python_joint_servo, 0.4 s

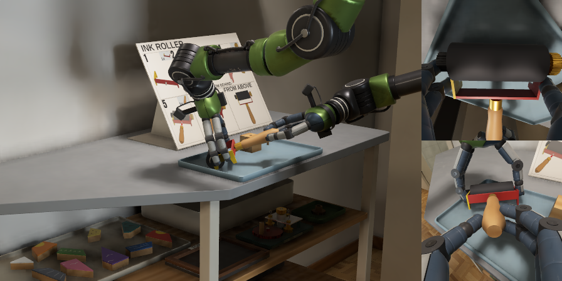R joints -21 -10 80 84 -55 1, 470 64 80, 74 56 -37, 61 -80 0, 19, tips 0 -18 145, 12 18 146, -12 18 146. L joints 2 20 60 46 -75 118, 558 137 43, -25 -20 -95, 56 -83 3, 109, tips 0 68 146, 12 -66 147, -12 -52 147. Torso joints 747. Base. Camera -484 1368 473, 64 -73 -25, -75 -66 1
right.servo_j([-0.367, -0.166, 1.393, 1.459, -0.965, 0.019])
right.gripper.move(0.019)
right.move_thumb(0.000, -0.018, 0.145)
right.move_index(0.012, 0.018, 0.146)
right.move_middle(-0.012, 0.018, 0.146)
left.servo_j([0.040, 0.345, 1.054, 0.801, -1.310, 2.061])
left.gripper.move(0.109)
left.move_thumb(0.000, 0.068, 0.146)
left.move_index(0.012, -0.066, 0.147)
left.move_middle(-0.012, -0.052, 0.147)
torso.move(0.747)
base.move(0.000, 0.000, 0.000)

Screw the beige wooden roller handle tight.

right.servo_j([-0.406, -0.157, 1.247, 2.094, -0.945, 0.040])
right.gripper.move(0.004)
right.move_thumb(0.000, -0.006, 0.140)
right.move_index(0.012, 0.009, 0.144)
right.move_middle(-0.012, 0.009, 0.143)
left.servo_j([0.041, 0.345, 1.057, 0.805, -1.316, 2.054])
left.gripper.move(0.095)
left.move_thumb(0.000, 0.044, 0.150)
left.move_index(0.012, -0.047, 0.150)
left.move_middle(-0.012, -0.030, 0.147)
